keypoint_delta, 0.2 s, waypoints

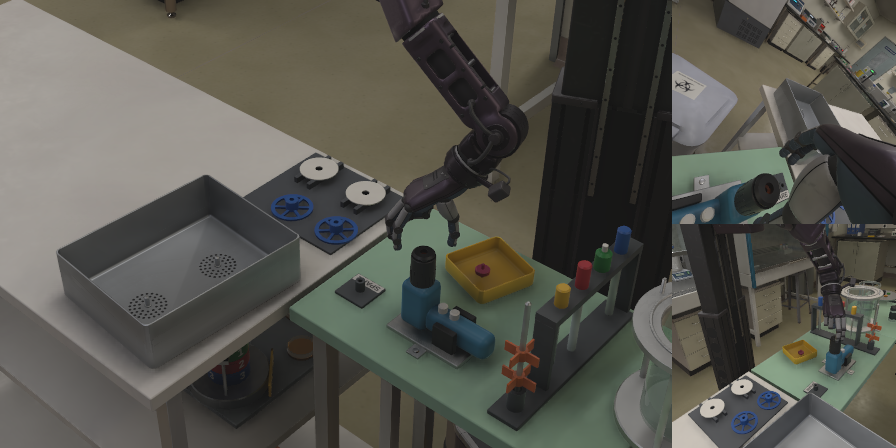R 119 999 1251, 0 100 -1, -100 0 0, 65, tips 12 1 104, 20 78 105, 5 78 105, -8 34 55, -18 33 49. Base. Camera 1164, 0 61 79, 100 1 0

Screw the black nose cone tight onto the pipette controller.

R496454516504499500495499501t500500500i500501500m500500500r500500499l501500501 B500500500
